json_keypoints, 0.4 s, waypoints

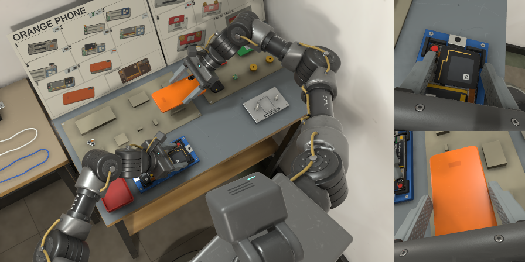R 560 -335 84, 17 74 -65, 97 -23 0, 76. L 421 -193 26, -17 -72 -67, -97 23 0, 62. Base. Camera 74 153 1217, 28 -34 -90, -70 -71 5
{"right": {"points": [538.8, -424.3, 162.0, 513.2, -324.3, 84.4, 606.3, -346.3, 84.3]}, "left": {"points": [441.1, -105.6, 106.0, 381.2, -183.3, 25.6, 461.1, -202.0, 26.0]}, "base": [0.0, 0.0, 0.000]}

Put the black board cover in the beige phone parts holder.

{"right": {"points": [538.7, -424.9, 161.3, 518.1, -325.4, 84.5, 601.5, -345.3, 84.2]}, "left": {"points": [441.0, -105.3, 105.2, 389.6, -185.0, 24.9, 452.2, -199.3, 24.7]}, "base": [-0.2, 0.0, 0.001]}
